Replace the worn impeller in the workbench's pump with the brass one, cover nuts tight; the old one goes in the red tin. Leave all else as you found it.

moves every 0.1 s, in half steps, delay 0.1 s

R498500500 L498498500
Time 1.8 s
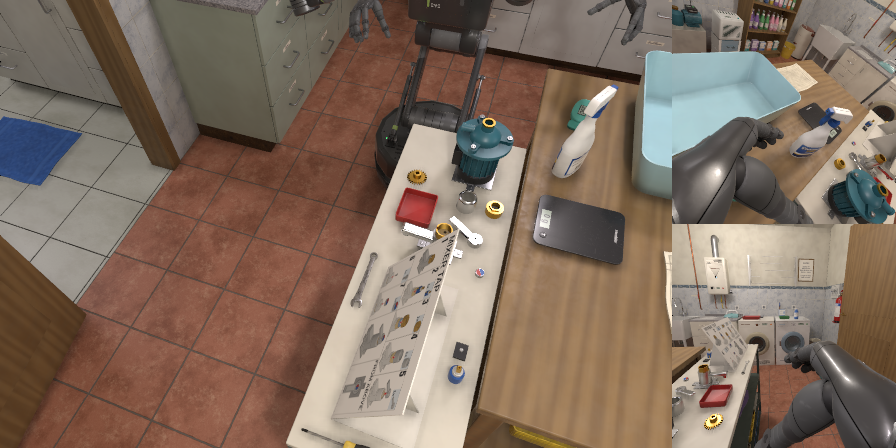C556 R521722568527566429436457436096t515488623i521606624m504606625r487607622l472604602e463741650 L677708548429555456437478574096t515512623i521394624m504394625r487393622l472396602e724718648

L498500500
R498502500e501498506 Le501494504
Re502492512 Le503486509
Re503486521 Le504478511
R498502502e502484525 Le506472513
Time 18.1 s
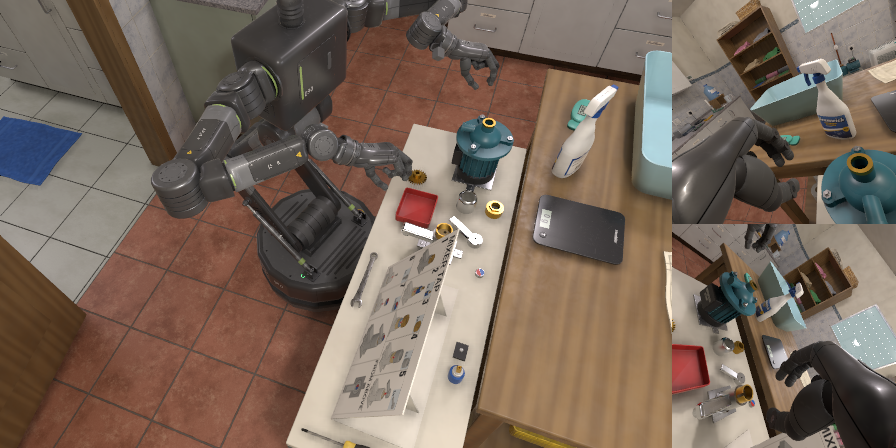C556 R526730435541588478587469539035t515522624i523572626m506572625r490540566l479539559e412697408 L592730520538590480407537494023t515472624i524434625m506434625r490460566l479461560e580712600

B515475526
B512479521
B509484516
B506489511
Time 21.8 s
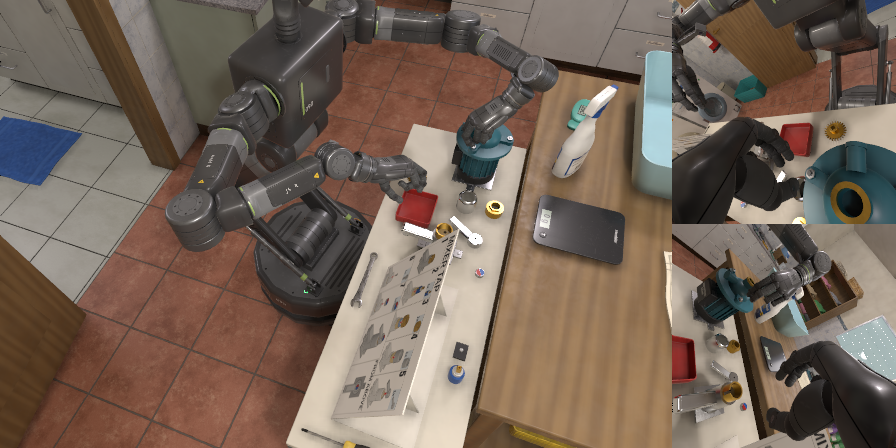C556 R532730426543588482583469546035t515522624i523572626m506572625r490540566l479539559e423697387 L584743480500600500596500527021t515471624i524435625m506435625r490460566l479461560e578710550

L501532522t500499500i500501500m500501500
L500540526t500496499m500502499l500500499
L499534518t500499500m500501500l500501500
L499526508l500501500
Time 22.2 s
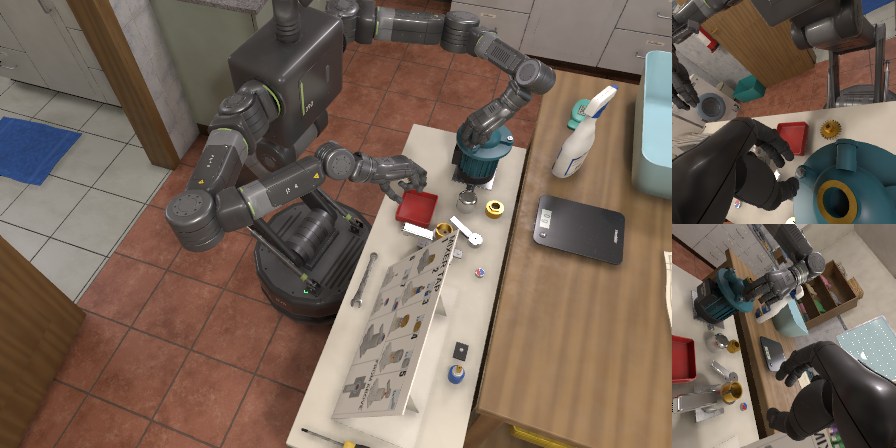C556 R532730426543588482583469546035t515522624i523572626m506572625r490540566l479539559e423697387 L585748483500600500596500526019t515470624i524436625m506436625r490460566l479461560e578713553

L498524502l500500501
L498518502t500501500l500499500
hold
hold
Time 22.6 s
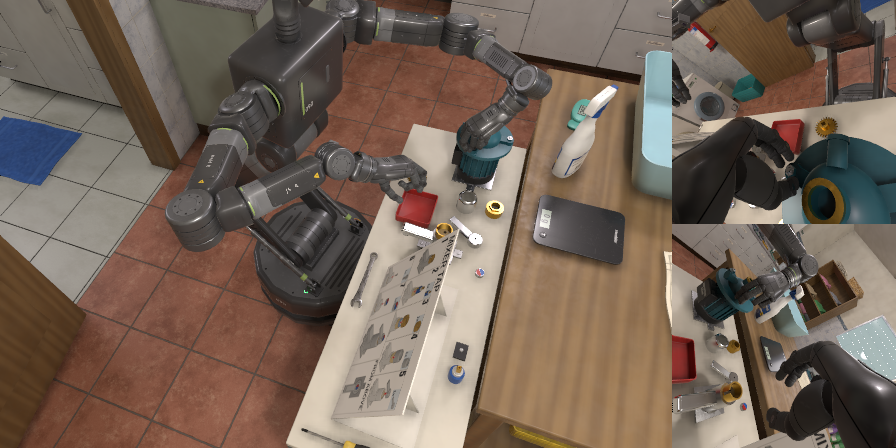C556 R532730426543588482583469546035t515522624i523572626m506572625r490540566l479539559e423697387 L584753484500600500596500526018t515470624i524436625m506436625r490460566l479461560e578715554

hold
L499502504
L499500504t499499501i500502500m500503500
Lt500497501i500505500m500505500
L497500504t500496500m500505500
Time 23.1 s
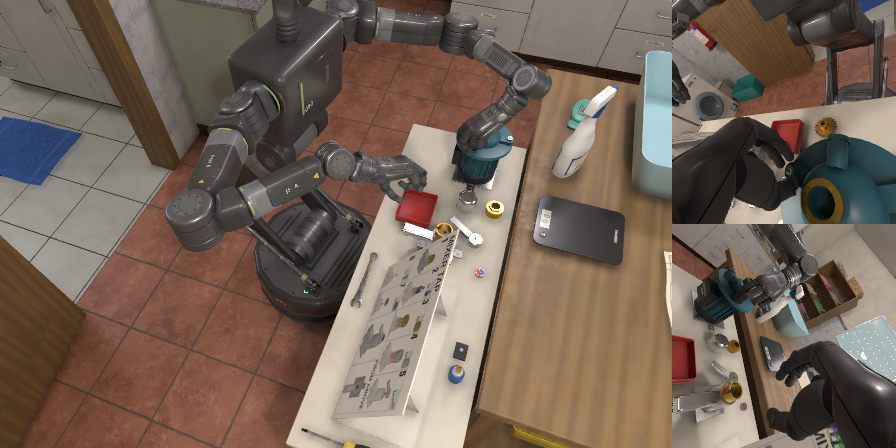C556 R532730426543588482583469546035t515522624i523572626m506572625r490540566l479539559e423697387 L584753484500600500596500526017t515469624i524436625m506437625r490460566l479461560e578715555

L497500504t500494500i500505500m500505500
Lt500494500i500505500m500505500
Lt500494500i500505500m500500499
Lt500499499i500505500
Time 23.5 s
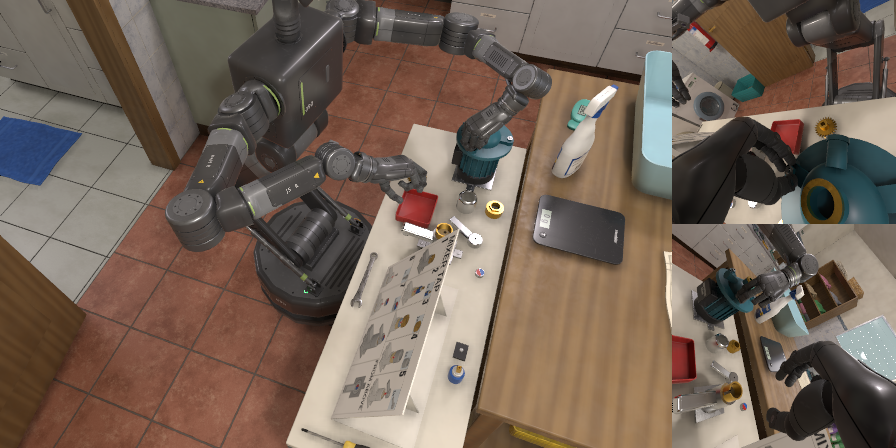C556 R532730426543588482583469546035t515522624i523572626m506572625r490540566l479539559e423697387 L584752484500600500596500526008t515465625i524443626m506442626r490460566l479461560e578715555

Lt500495498i500501499m500503499
Lt501491497i499502499m500506499r500500498l500500498
Lt501490498r500500497
L498500502500492500500t501491498i499502499r500500497l501500497
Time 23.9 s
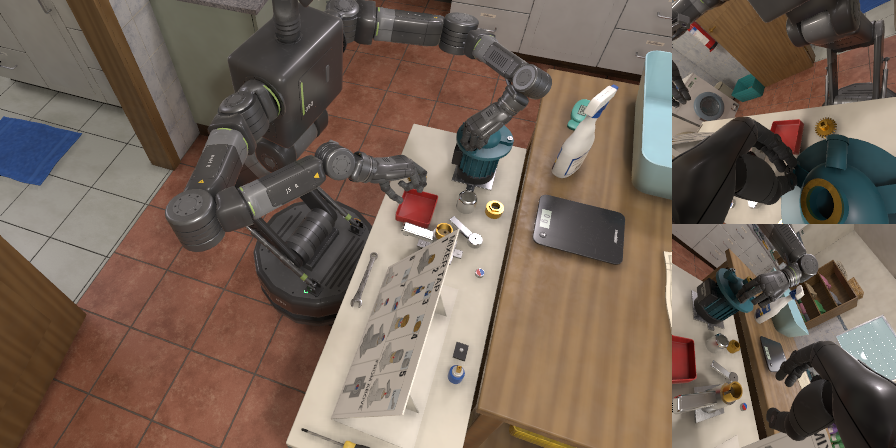C556 R532730426543588482583469546035t515522624i523572626m506572625r490540566l479539559e423697387 L584752484500600500596500527005t515464625i524445625m506443626r490460565l479461559e578715555

L498500502500450500500r500500497e502502551
L498502502500404500500r500500497l501500498
L497502504500374500500l500500498
L497502504500368500500e489496618
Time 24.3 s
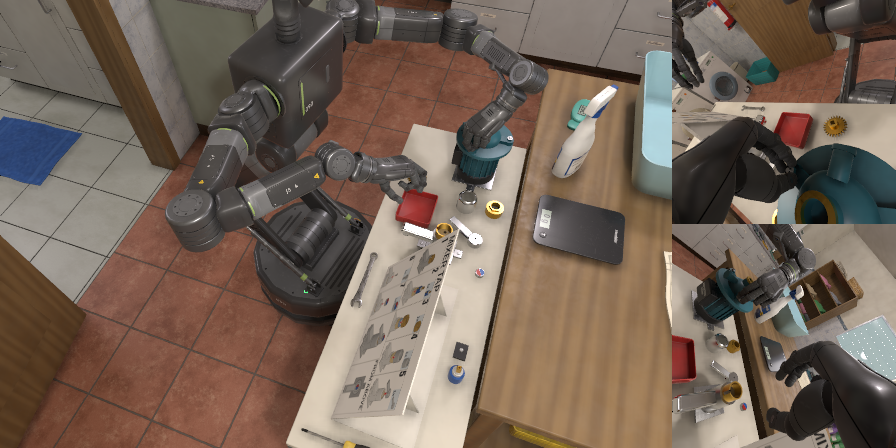C556 R532730426543588482583469546035t515522624i523572626m506572625r490540566l479539559e423697387 L584752484500600501586499552004t515464625i524445625m506444626r490460561l479460556e578715563

L498500502498376500500r500499498l500499498
L498500500498382500500
L498500500498390502500
L498502500498394502500i499503499r499499499
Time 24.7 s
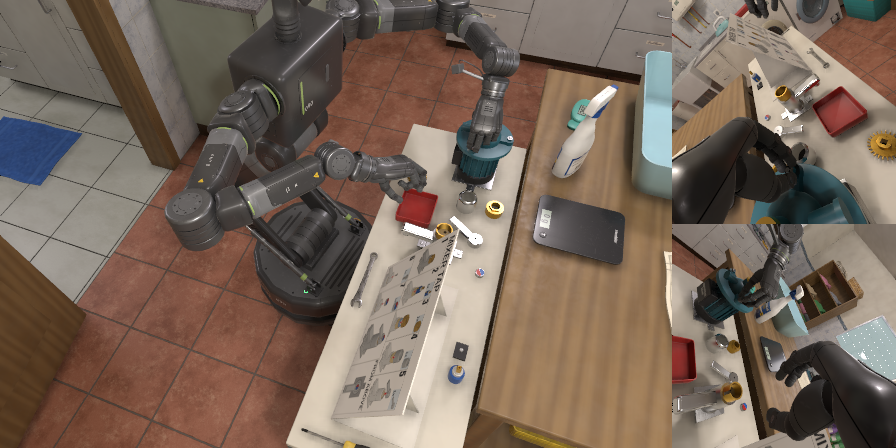C556 R532730426543588482583469546035t515522624i523572626m506572625r490540566l479539559e423696387 L584752484501600501522499598004t515463625i524445625m506443626r491459559l479460554e576714581

L498502500498398500500
L498502500500394500500
L500502498500390500500
L500502498500382500500
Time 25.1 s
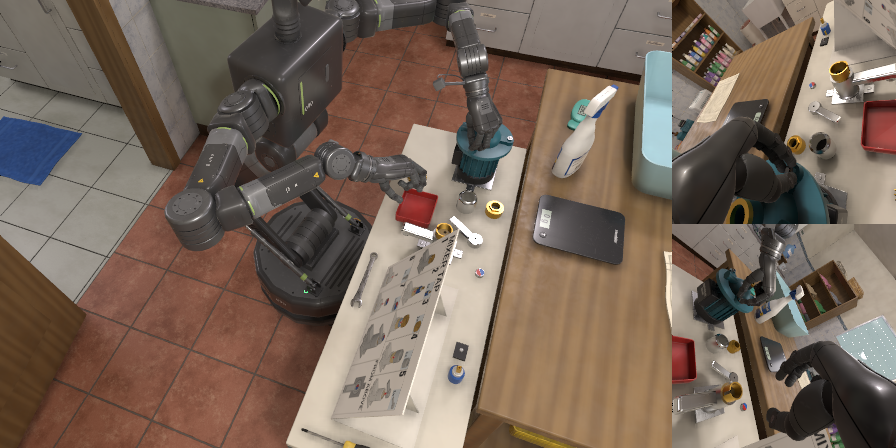C556 R532730426543588482583469546035t515522624i523572626m506572625r490540566l479539559e423696387 L584752484500600501457499590004t515463625i524445625m506443626r490459558l479459553e575712584

L500502498500372500500
L500502500500366500500
L500502500500362500500e508480374
L500502500500374498500e502448385
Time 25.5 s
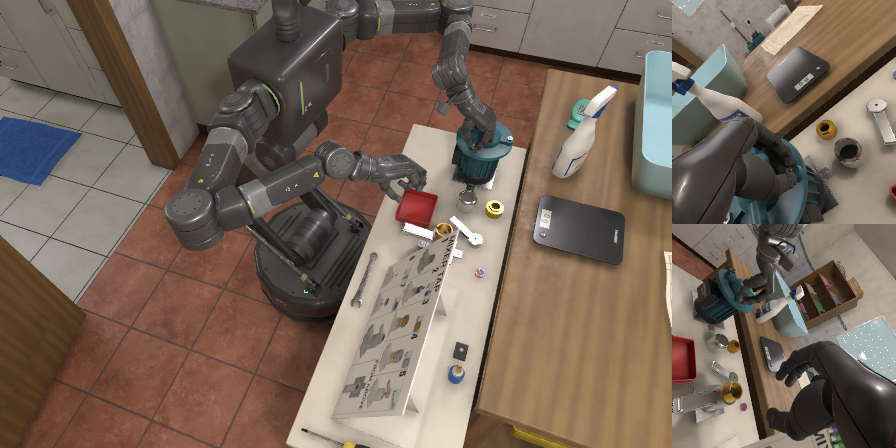C556 R532730426543588481583469546035t515522624i523572626m506572625r490540566l479539559e423696387 L584752484499600500405499532004t515463625i524445625m506444626r490459558l479459553e578713569

L502500500502412498500e499444419
L502500500502456498500t501495499i500502500m500503499e497464457
L502500502500490500500t501499500i500501500m500501500
L502498502500520500500t501500500i500499500m500499500e501470518
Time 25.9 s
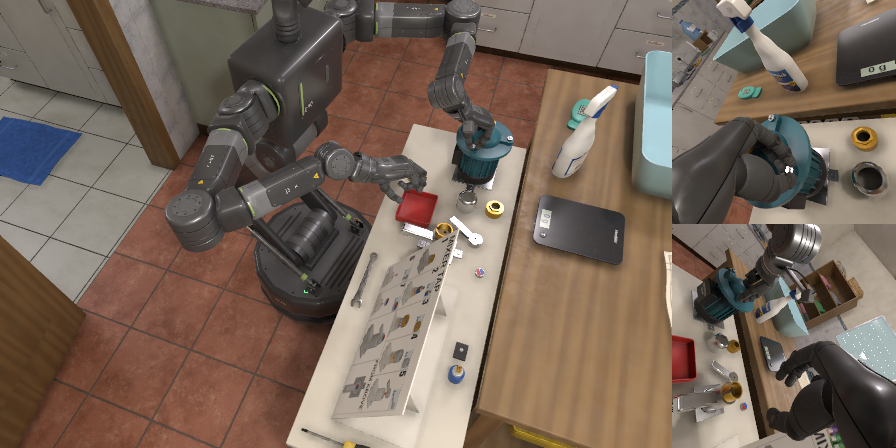C556 R532730426543588482583469546035t515522624i523572626m506572625r490540566l479539559e423697387 L584752483500600500404500473005t514464625i524445625m506443626r490459558l479459553e578705553

L502498502500566500500t501501500i500498500m500498500e503466559
L500496502500608500500t501502500i500497500m500497500
L497498504500630500500i500496500m500497500
L497496506498634500500t500506499i500493500m500494499r500500502l500500502
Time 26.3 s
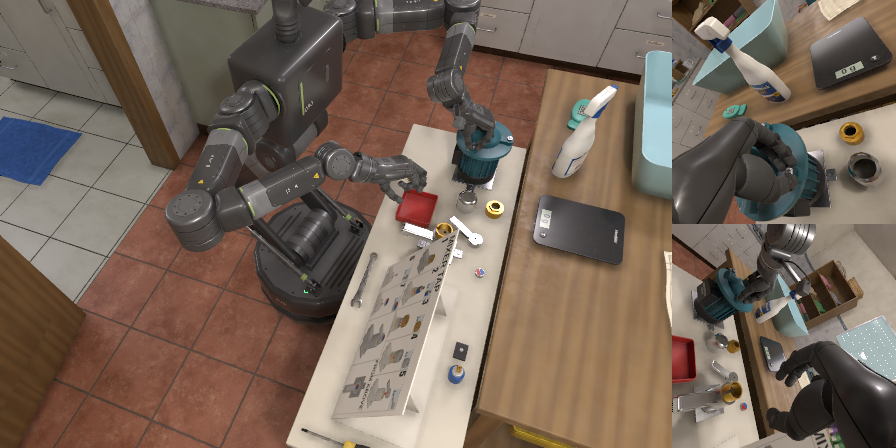C556 R532730426543588482583469546035t515522624i523572626m506572625r490540566l479539559e423696387 L584752483500600501400500507009t515466625i524443625m506441626r490459558l479459553e578700562

L499496506498626500500t500505499r500500503
L499496504498618500500t500503499r500500504
L500496502498608500500m500499500r500500503l500500502
L500498500498602502500r500500503
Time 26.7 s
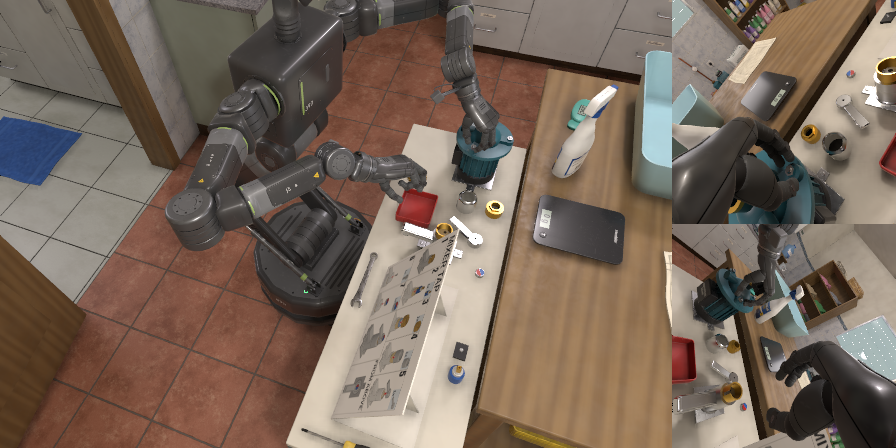C556 R532730426543588482583469546035t515522624i523572626m506572625r490540566l479539559e423696387 L584752484500600501438499578020t515471624i524437625m506435625r490459561l478459555e576702582

L502496500498596502500l500500502
L502496500498596502500m500501500r500500502
L500498502498598500500e509510471
L500498502498602500500l500501501
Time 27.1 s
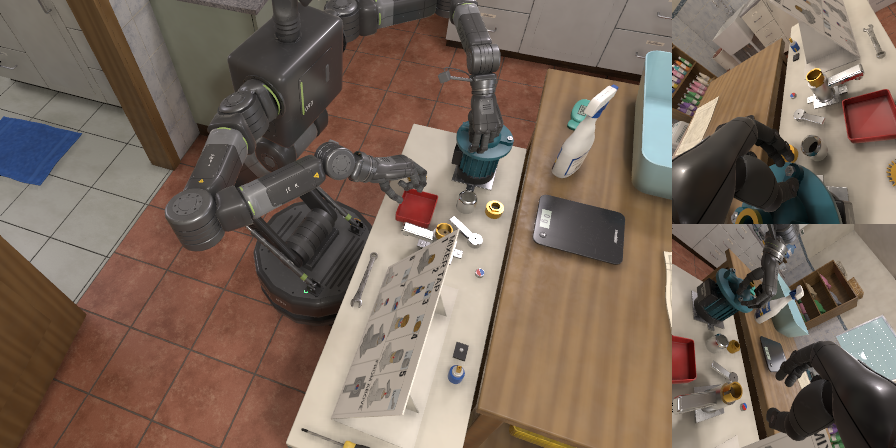C556 R532730426543588482583469546035t515522624i523572626m506572625r490540566l479539559e423696387 L584752484500600501496499600020t515471624i524436625m506435625r490459564l478459558e575705585

L500500502500610500500r500501501
L498500500500622500500e513518405
L498502500500632500500l501500501
L498502500498632500500t500499500i500502500m500502500l501501501
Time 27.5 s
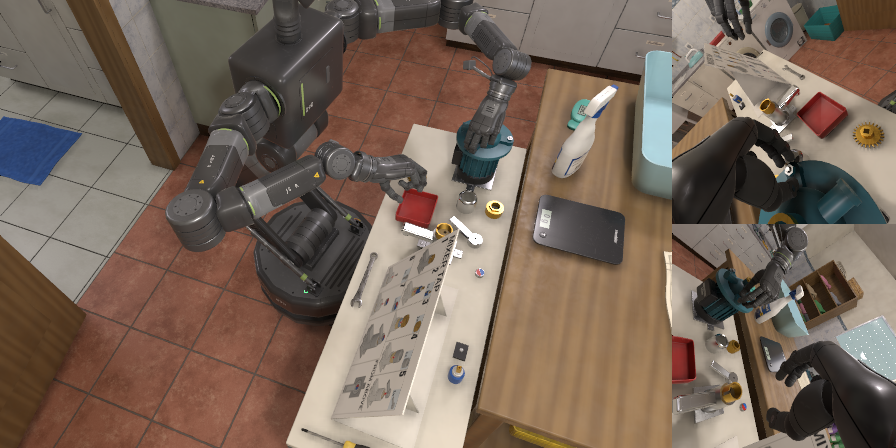C556 R532730426543588481583469546035t515522624i523572626m506572625r490540566l479539559e423697387 L585752484500600501562499578020t515471624i524436625m506436625r490460566l478460558e578708573

L498502502500594500500t500496500i500505500m500505500
L498500502500546500500
Lt500496500i500505500m500505500
Lt500496500i500505500m500505500
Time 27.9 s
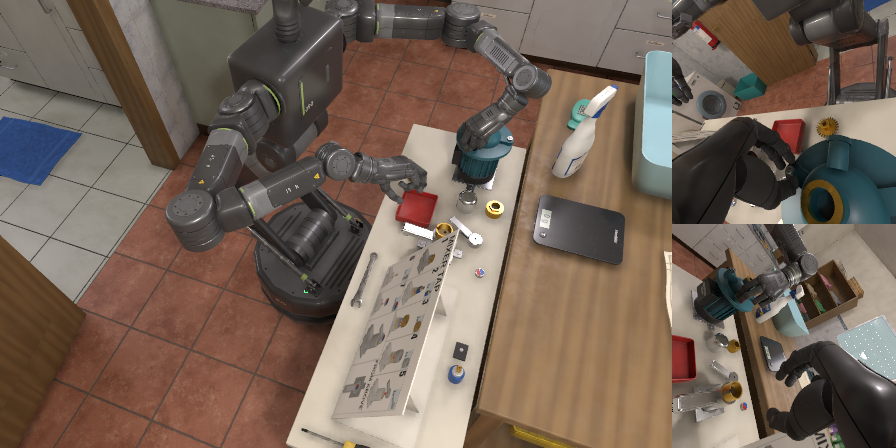C556 R532730426543588482583469546035t515522624i523572626m506572625r490540566l479539559e423696387 L584752484500600500596500527013t515468624i524440625m506440625r490460566l479461559e578709556

Lt500496500i500505500m500505500
Lt500501500i500506500m500500499
Lt500497499i499501499m500502499
L500500502500494500500t501493498i499502498m500503498r500500497l500499498e501494506
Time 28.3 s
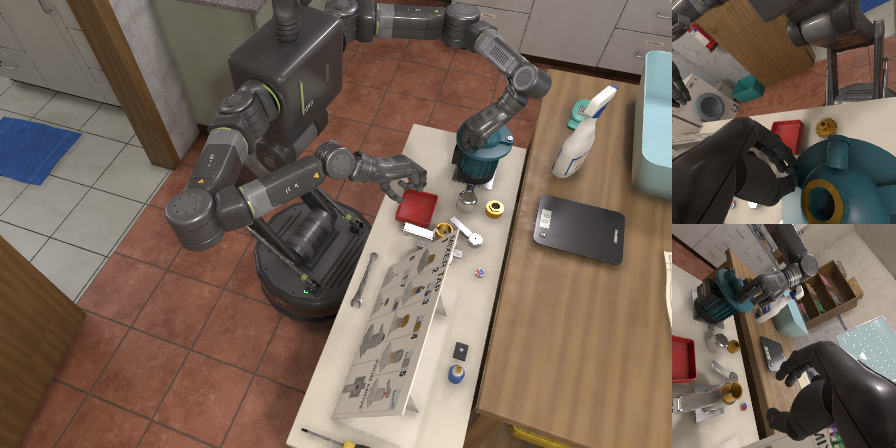C556 R532730426543588482583469546035t515522624i523572626m506572625r490540566l479539559e423696387 L584752484500600500597500526007t515466625i524445626m507443626r490460566l479461559e578709556

L500500502500456500500l501500497e503494545
L500500502500408498500i499504499m499504499r500500497l501499497
L499500504500374500500r500500497l501499498
L497498504498366500500r500500497l500500498e489486618
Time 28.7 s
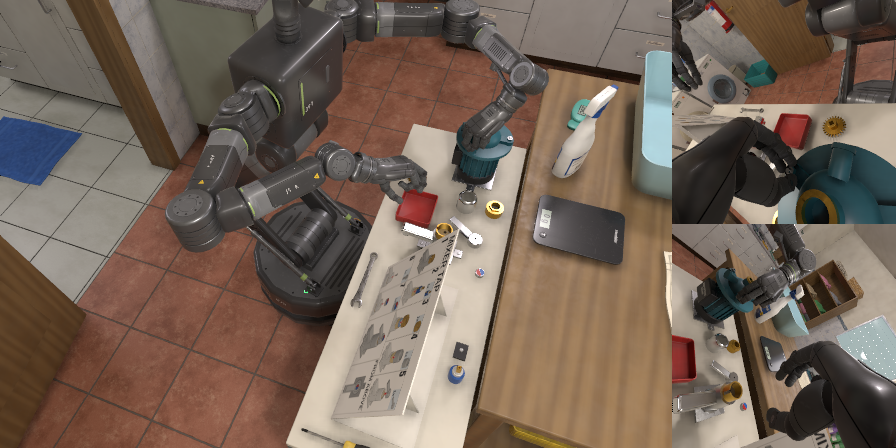C556 R532730426543588482583469546035t515522624i523572626m506572625r490540566l479539559e423697387 L584753484500600501587499550006t515465624i524444625m506444625r490460563l479461557e579708563

L498498502498378500500i499505498l500500498e484458599
L498498500498392500500r500499498l500500498e485436570
L498498500498404500500e486438548
L500500502498408500500t501495499i499503499m500502499r500499499l500499499
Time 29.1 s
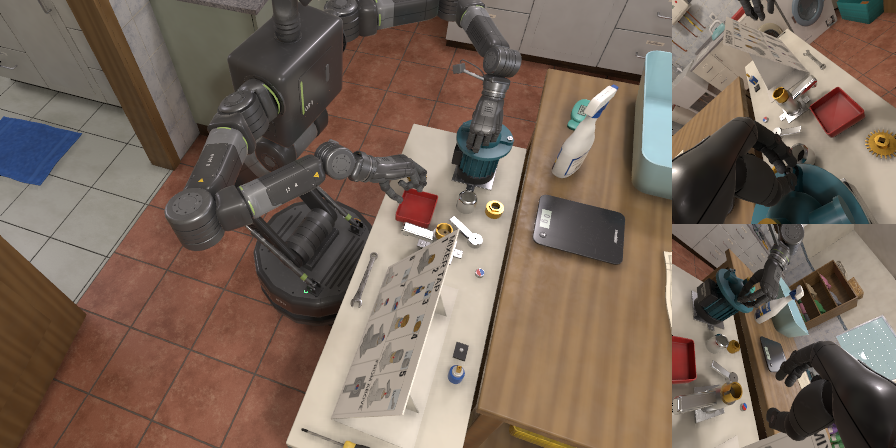C556 R532730426543588482583469546035t515522624i523572626m506572625r490540566l479539559e423696387 L584752484501600501526499597005t515465624i524445625m506444625r490460560l479460554e576702581

L500498502498412500500r500499499
L500498502498412502500t501494498e496468497
L500500500498410502500
L500500500500404500500i499505499m500504499
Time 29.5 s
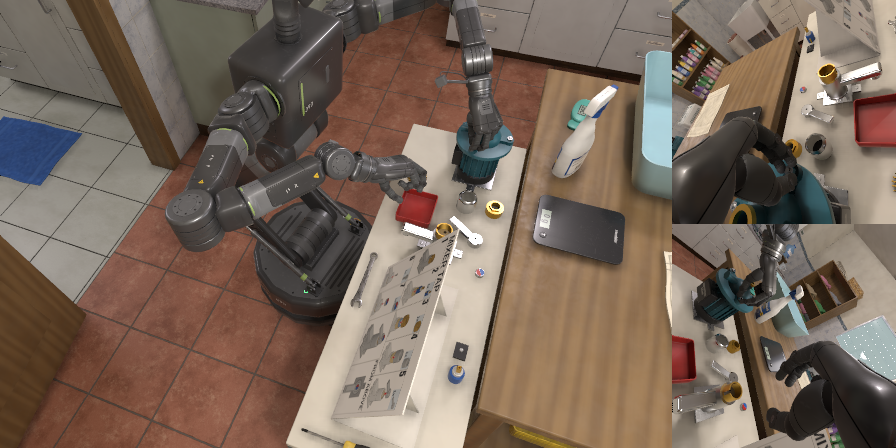C556 R532730426543588482583469546035t515522624i523572626m506572625r490540566l479539559e423697387 L584752484500600501469499595005t515464624i524444625m506444625r490459559l478459553e575695585

L500500500500398500500
L500500498500384500500e513484417
L500500500500372500500
L500500500500364500500e504484371
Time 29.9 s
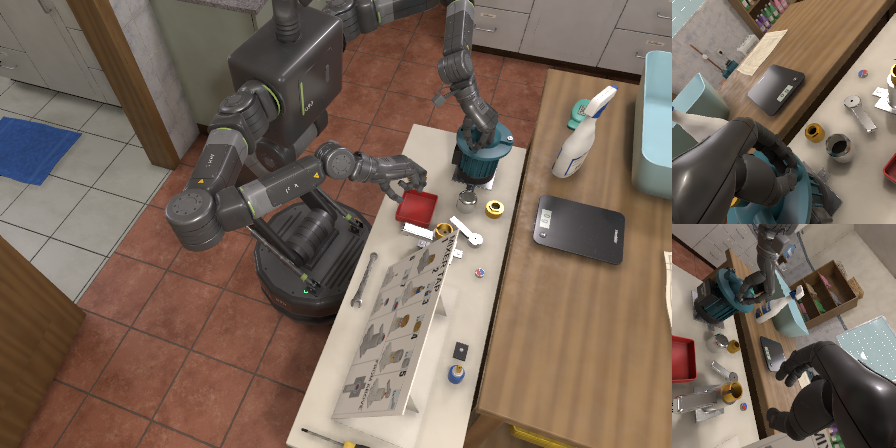C556 R532730426543588482583469546035t515522624i523572626m506572625r490540566l479539559e423697387 L584752484499600500418499557005t515464624i524445626m506445626r490458559l478459553e576692576

L500500500502366500500
L500500500502400498500
L500500502502442500500
L500500502
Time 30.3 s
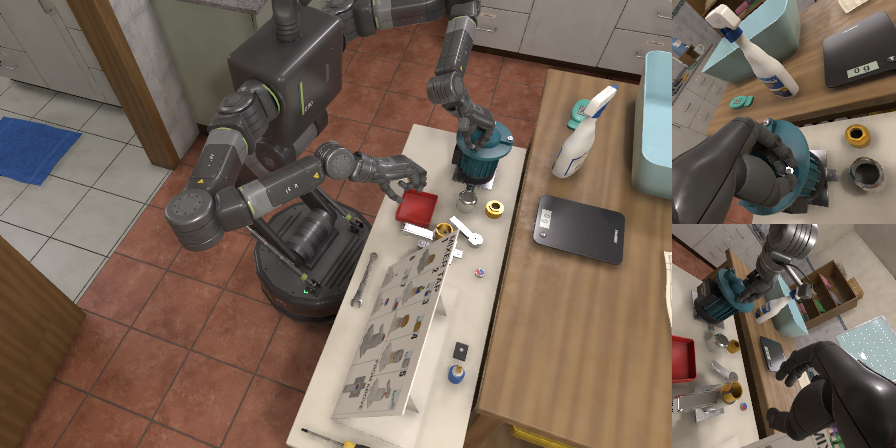C556 R532730426543588482583469546035t515522624i523572626m506572625r490540566l479539559e423696387 L584752484500600500402500480005t514465624i524446626m506445626r490458559l478459553e577690555

hold
hold
hold
L498500502500504500500t501495499i499502499m500502499
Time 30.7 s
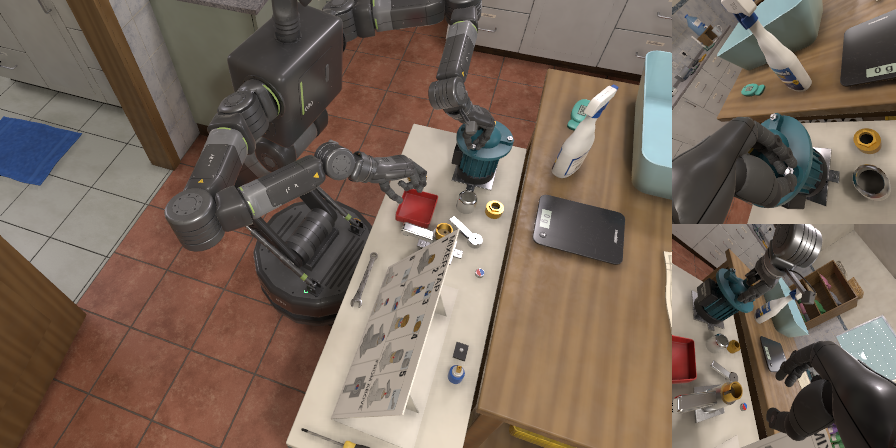C556 R532730426543588482583469546035t515522624i523572626m506572625r490540566l479539559e423696387 L585752484500600500404500471005t514465624i524446626m506445625r490458559l478459553e577690552

L498498502500518500500t501498500i500501500m500501500
L500496502500558500500t500501500i500499500m500499500e502492551
L500496502500602500500t500502500
L498496502500630500500t500502500i500498500m500498500e501502624
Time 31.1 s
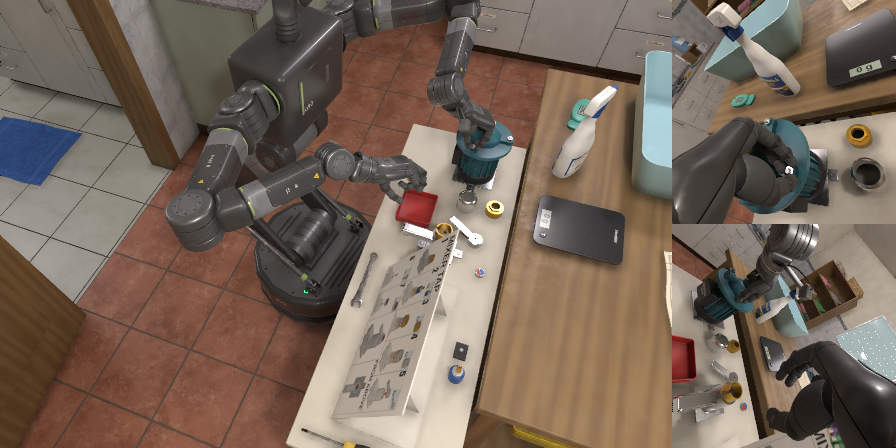C556 R532730426543588482583469546035t515522624i523572626m506572625r490540566l479539559e423696387 L585752483500600500400500493007t514466624i524445626m506444626r490458559l478459553e577690555

L497496504498634500500t500502500i500497500m500497500
L497496504498624500500t500505500i500494500m500494500r500500501l500500501e487508605
L499498504498610500500i500492500m500492500r500502503
Re500500500 L500496502498600500500t501502500m500495500r500502503l500500502e487502555
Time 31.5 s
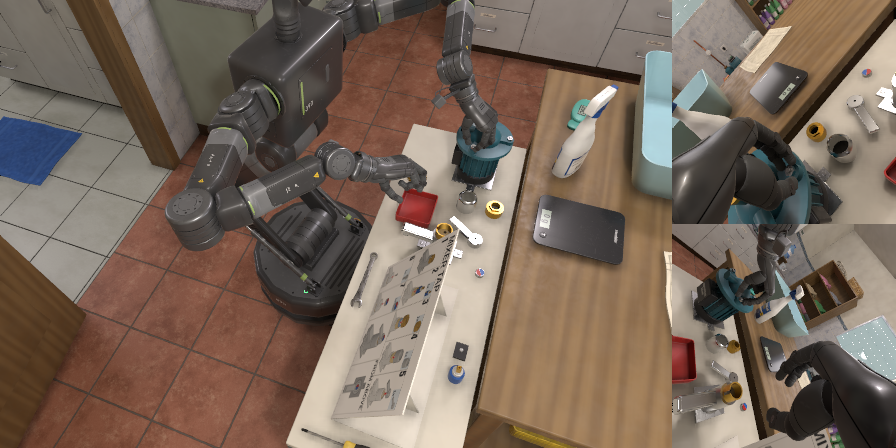C556 R532730426543588482583469546035t515522624i523572626m506572625r490540566l479539559e423696387 L584752484500600501428499569015t514470624i524440626m506439626r490459559l478459554e576691577

L500498502500590500500r500502503l501502503
L500496500498586500500m501500500r500500502l501502503
L500498500500584500500r500500502l500501504
L502498500500588500500r500500502l500500502e507548495
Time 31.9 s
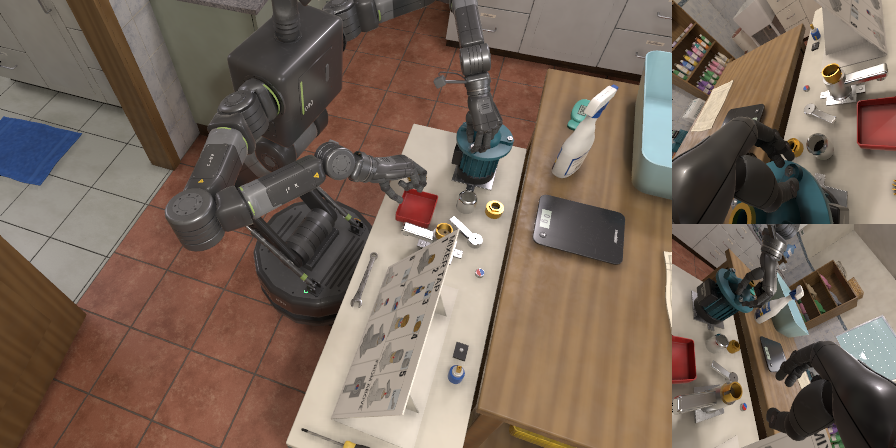C556 R532730426543588482583469546035t515522624i523572626m506572625r490540566l479539559e423696387 L584752484500600500478500598021t515471624i524436626m506436626r490461563l479461557e574692585

L500500502500592500500l500500502e514578474
L500500502500596502500r500499502e515588458
L499504504500610500500
L500496502498622500500
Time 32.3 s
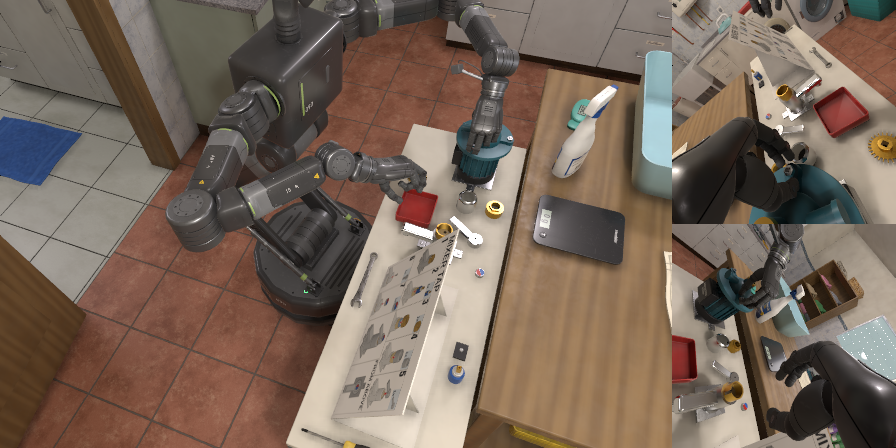C556 R532730426543588482583469546035t515522624i523572626m506572625r490540566l479539559e423697387 L584752484500600501536499593021t515471624i524436626m507436626r490460565l479461559e576705581

L498502502500632500500
L498502500500632500500t500498501i500504500m500503500e504498375
L498502500500594500500t500496501i499506500m500506500
L500498502500546500500t500495500i499507500m500506500
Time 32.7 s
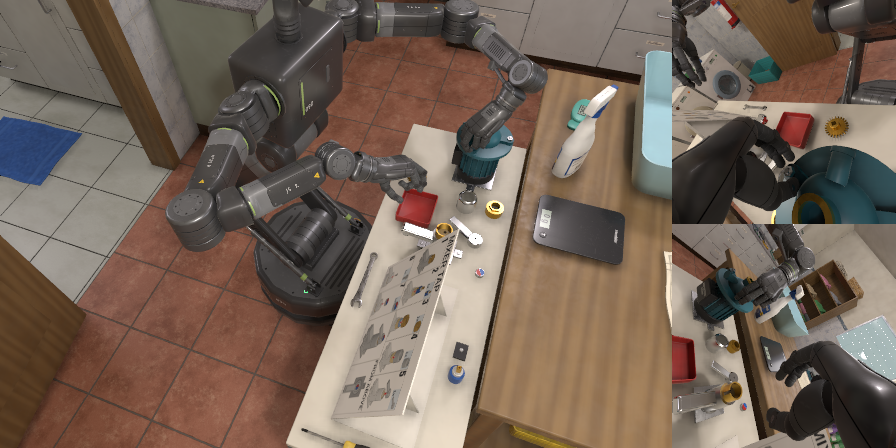C556 R533730426543588481583469546035t515522624i523572626m506572625r490540566l479539559e423697387 L584752484500600500593501537018t515470625i524438626m507437626r490460566l479461560e579710562

L499500504t499494499i500507499m500506499
Lt499493499i500507499m500506499
Lt500499500i500506500m500506500
Lt501496499i499501500m499502499
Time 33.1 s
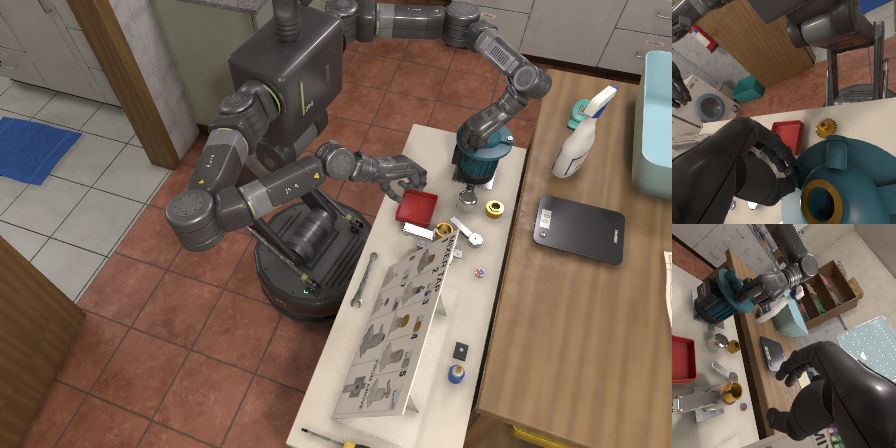C556 R532730426543588482583469546035t515522624i523572626m506572625r490540566l479539559e423697387 L584752484499600500597501526007t514466625i524445626m507443626r490460566l479461560e578709556

Lt501492497i499502498m499503497r500500497l500499498
L502500502500494498500i499501498m499502498l501500497
L500500502500454498500t501493498m500502499r500500497l501500497e503496545
L500500502500408498500i499503499r500500497l501500498
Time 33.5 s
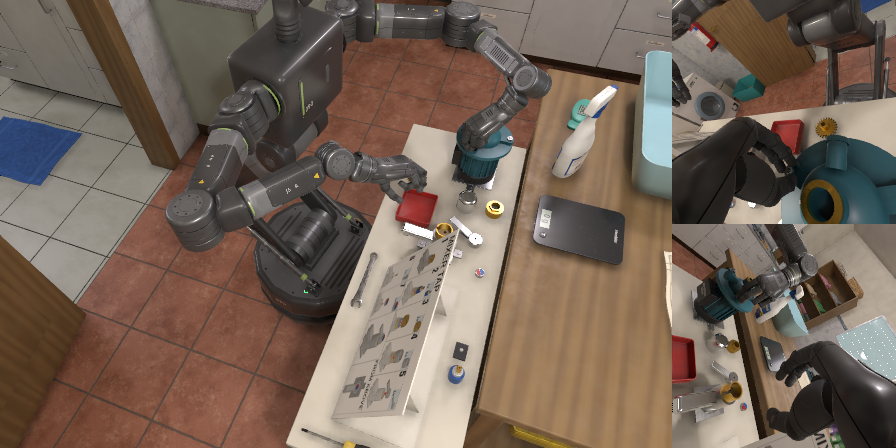C556 R532730426543588482583469546035t515522624i523572626m506572625r490540566l479539559e423697387 L584753484500600500596500529006t515465624i524444625m506444625r491460563l479461557e578708556

L497498504500376500500t501495499i499504499l500500498
L497498504498368500500r500500497l500500498e490486616
L498498502498380500500e484458599
L500498500498394500500e485432569
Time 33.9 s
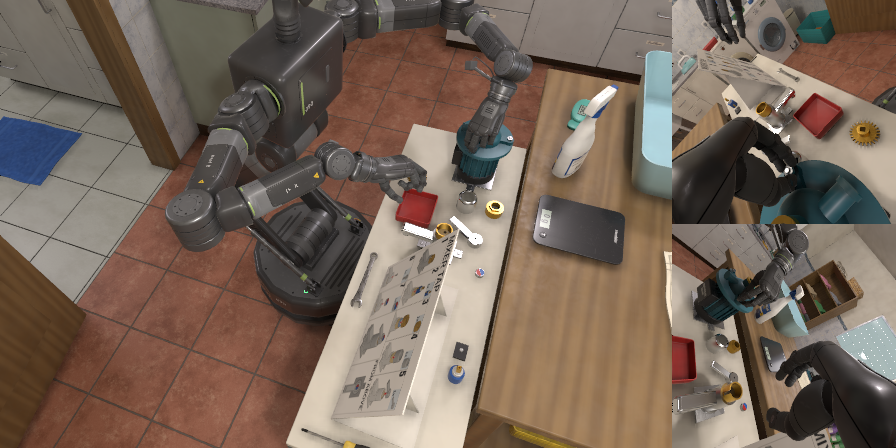C556 R532730426543588482583469546035t515522624i523572626m506572625r490540566l479539559e423697387 L584752484500600501549499587007t515465624i524445625m506443625r491460560l479461555e578707574

L500500500498406500500m500504498r499499499l500499499e485422546
L500500500498412500500i499502499
L500498502498416500500r499498499l500499499
L500500500498416500500e494460497
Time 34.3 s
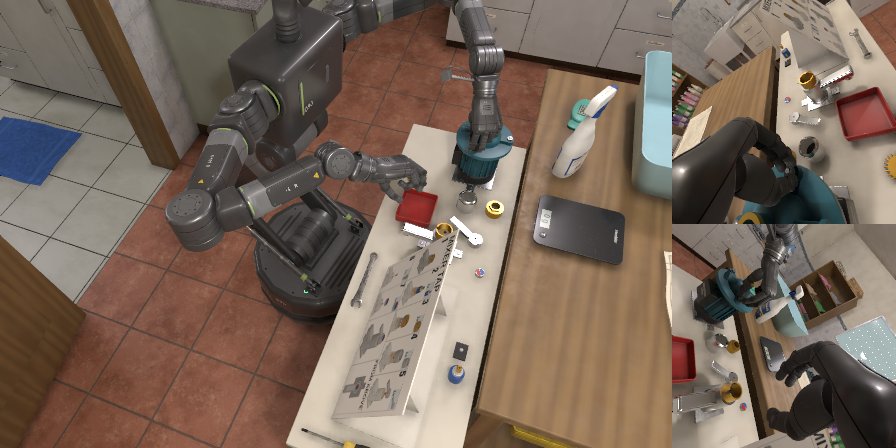C556 R532730426543588482583469546035t515522624i523572626m506572625r490540566l479539559e423697387 L584752484500600501491500600007t515465624i523445625m506443625r490459559l479460553e575695584

L500500500500412500500r500499500
L500498500500408500500i500503499
L500500500500404500500e508480453
L500500500500392500500
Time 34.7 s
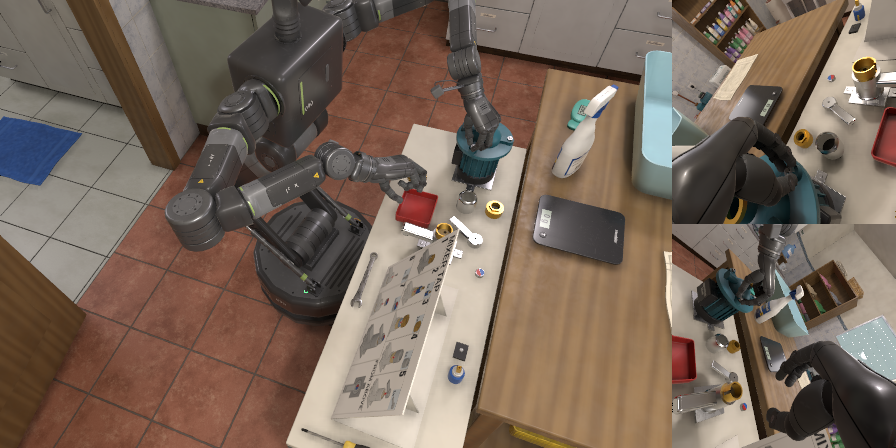C556 R532730426543588482583469546035t515522624i523572626m506572625r490540566l479539559e423697387 L584753484500600501439500579007t515465624i524445625m506443625r490458559l478459553e574689582

L500500500500378500500e508480396
L502500500500366500500
L502500500500362500500e498488372
L500498502500388500500
